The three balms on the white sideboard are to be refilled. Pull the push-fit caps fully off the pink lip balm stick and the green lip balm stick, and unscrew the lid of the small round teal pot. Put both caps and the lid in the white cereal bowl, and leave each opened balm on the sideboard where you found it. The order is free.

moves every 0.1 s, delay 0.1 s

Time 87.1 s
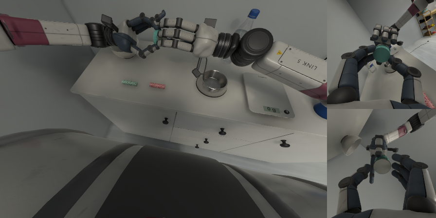C562 R503548339405505530475431432049t500466645i523532646m500532647r477532646e621551272 L494550342595488471485563423028t500523644i523479646m500477645r477416643e387529307

L501499502526499491500
L501499501515499495500
L500499500505499498500
hold
hold
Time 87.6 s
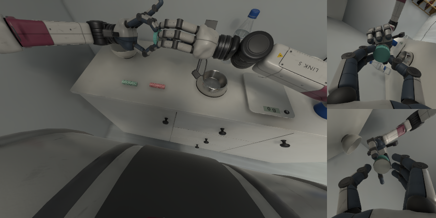C562 R503548338406504533473431432048t500466645i523532646m500532647r477532646e621551271 L495550343594487467497590456028t500523644i523479646m500477645r477416643e388531308

R498500500t500501500
R496500500t500505499i500498500m500498500r500498500
Rt500501500i500500501m500499500r500500501
R499500500i500499500m500499500r500499500
Rt500499500
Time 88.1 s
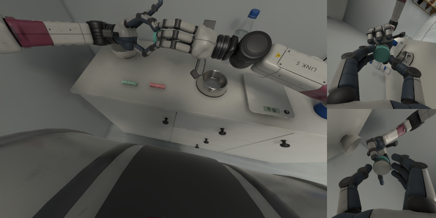C562 R502548338406504533474431432045t500468645i523531647m500531647r477532647e621550272 L494550343594487468497590456028t500523644i523479646m500477645r477416643e388531307

Rt500505500i500494500m500495500r500494500
Ri500495500r500495500
Rt500505500i500495500m500495500r500495500 Lt500466483
Rt500505500i500495500m500495500r500495500
Rt500505500i500495500m500495500r500495500
Rt500501500i500495500m500498500r500495500
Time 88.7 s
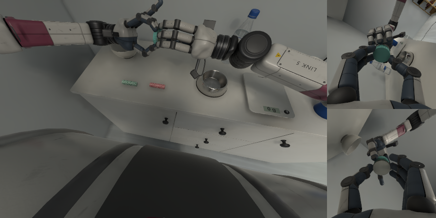C562 R502548338406504533473431432036t500473645i523526647m500526647r477526647e621550272 L494549343594487468497590456028t500523644i523479646m500477645r477416643e388531307

Ri500495500m500500499r500495500
Ri500495500r500495500
Ri500495500r500495500
Ri500495500r500495500
Ri500495500m500500501r500495500
